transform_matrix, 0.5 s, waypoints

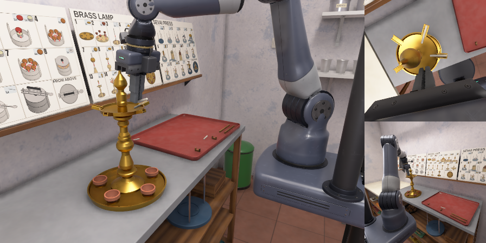R 439 342 282, 18 -1 -98, -6 -100 0, 5. Base. Camera 1 829 427, 49 -81 -31, -85 -52 0
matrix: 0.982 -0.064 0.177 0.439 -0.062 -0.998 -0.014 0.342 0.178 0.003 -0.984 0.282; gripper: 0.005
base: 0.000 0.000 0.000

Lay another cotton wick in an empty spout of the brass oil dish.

matrix: 0.984 -0.062 0.167 0.438 -0.063 -0.998 -0.004 0.353 0.167 -0.006 -0.986 0.280; gripper: 0.000
